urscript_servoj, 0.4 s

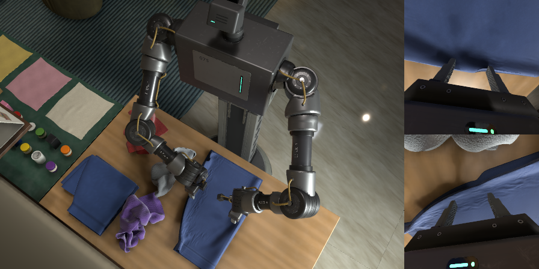R joints 56 -3 -103 75 -71 -30 82, 377 18 847, 0 0 -100, -100 9 0, 71. L joints 69 28 -125 99 -48 -25 63, 389 226 847, 0 0 -100, -100 8 0, 72. Torso joints 935. Base. Camera 844 343 2482, -39 -24 -89, -47 88 -3
servoj([0.9764, -0.0584, -1.7906, 1.3171, -1.2309, -0.5309, 1.4354]) # right
rq_move(91) # right
servoj([1.2063, 0.4813, -2.1760, 1.7304, -0.8335, -0.4313, 1.1048]) # left
rq_move(89) # left
set_torso([0.935])
set_base([0.000, 0.000, 0.0000])

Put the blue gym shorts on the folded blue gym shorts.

servoj([0.9284, -0.0726, -1.8308, 1.2208, -1.1381, -0.5308, 1.3395]) # right
servoj([1.1249, 0.4674, -2.1488, 1.6214, -0.7988, -0.4346, 1.0183]) # left
set_torso([0.934])
set_base([0.000, 0.000, -0.0002])
